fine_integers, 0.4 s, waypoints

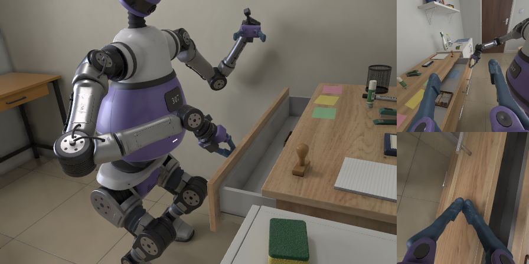R 467 -165 90, 42 50 -76, 87 0 49, 0. L 372 297 385, 28 -95 -9, -95 -29 11, 100. Camera 824 -1038 594, -44 80 -41, 89 45 -8
46669,-16526,9011,-19194,-22196,-10946,0,37219,29746,38516,15343,-10207,12897,10000

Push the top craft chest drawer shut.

53932,-16621,9074,-19115,-22554,-11996,0,37388,29748,38432,15347,-10190,12878,10000
